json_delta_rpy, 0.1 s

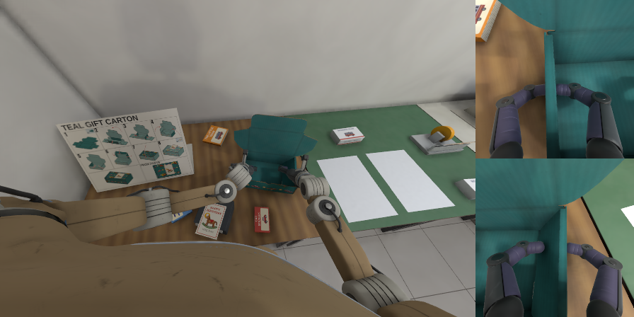R 508 -124 39, 70 16 -69, 10 -99 -13, 30, tips 0 -24 129, 0 24 130. L 489 83 15, 67 3 -74, 6 -100 1, 4, tips 0 7 129, 0 -14 130. Base. Head 14 55. Camera 86 17 658, 55 14 -82, 24 -97 0

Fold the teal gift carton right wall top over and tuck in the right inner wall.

{"right": {"grip": 0.11}, "left": {"grip": 0.00}}
